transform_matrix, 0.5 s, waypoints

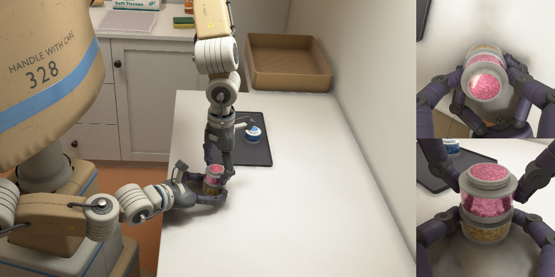R 400 97 838, 55 78 -30, 82 -57 0, 50, tips 0 -33 145, 0 34 146. L 406 102 877, 0 0 -100, 68 -73 0, 43, tips 0 29 145, 0 -31 146. Base. Camera 555 -658 1544, -18 79 -59, 96 26 5
right matrix: 0.170 0.821 0.545 0.400 0.244 -0.571 0.784 0.097 0.955 0.000 -0.297 0.838; gripper: 0.050; thumb: 0.000 -0.033 0.145; index: 0.000 0.034 0.146
left matrix: 0.731 0.683 0.003 0.406 0.683 -0.731 0.004 0.102 0.005 0.000 -1.000 0.877; gripper: 0.043; thumb: 0.000 0.029 0.145; index: 0.000 -0.031 0.146
base: 0.000 0.000 0.000

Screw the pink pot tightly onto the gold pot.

right matrix: 0.170 0.821 0.545 0.400 0.244 -0.571 0.784 0.098 0.955 0.000 -0.297 0.838; gripper: 0.036; thumb: 0.000 0.001 0.133; index: 0.000 -0.016 0.123
left matrix: 0.914 -0.407 0.002 0.404 -0.407 -0.914 0.002 0.100 0.001 -0.003 -1.000 0.875; gripper: 0.028; thumb: 0.000 -0.004 0.132; index: 0.000 0.016 0.123
